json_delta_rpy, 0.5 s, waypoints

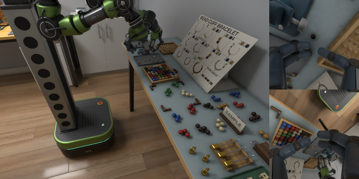R 384 -307 962, 0 26 -96, -71 68 19, 13, tips 0 -16 129, 12 14 130, -12 14 130. L 611 -23 823, 6 -3 -100, 91 42 4, 13, tips 0 16 129, 12 -14 130, -12 -14 131. Base. Camera 190 -990 1308, 20 75 -63, 97 -26 0

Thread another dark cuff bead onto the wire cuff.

{"right": {"thumb": {"thumb_x": 0.0, "thumb_y": -0.2, "thumb_z": 0.1}, "index": {"index_x": 0.0, "index_y": 0.2, "index_z": -0.2}, "middle": {"middle_x": 0.0, "middle_y": 0.2, "middle_z": -0.2}}, "left": {"position": {"x": 5.5, "y": 9.7, "z": -5.3}, "rotation": {"roll": 2.9, "pitch": -1.5, "yaw": 3.9}, "thumb": {"thumb_x": 0.0, "thumb_y": -0.8, "thumb_z": -0.1}, "index": {"index_x": 0.0, "index_y": -0.1, "index_z": -0.1}, "middle": {"middle_x": 0.0, "middle_y": -0.1, "middle_z": -0.1}}, "base": {"forward": 0.1, "left": 0.0, "turn_left": 0.0}}
